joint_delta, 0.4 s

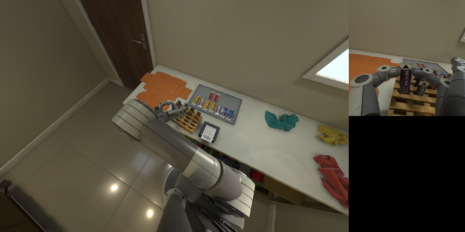R joints -85 59 -10 110 124 -98 99, 441 397 979, 98 -21 -2, -20 -96 16, 23, tips 0 -26 158, 30 113 166, 0 20 159, -30 113 166. Torso joints 806. Base. Camera 1 185 1658, 45 20 -87, 41 -91 0

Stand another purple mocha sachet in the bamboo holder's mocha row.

R529516502488471510504497t500502499i500500500m500498499r500500499 B500500500
